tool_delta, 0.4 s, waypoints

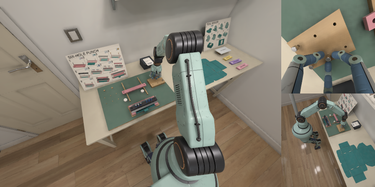R 130 633 613, 0 100 1, -83 -1 56, 21, tips 0 -19 147, 16 9 146, -16 10 147. Base. Head -26 56. Camera 1469, 0 83 56, 100 0 0

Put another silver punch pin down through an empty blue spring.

R500500500500500500485t500509500i494496500m507496500 B500500500
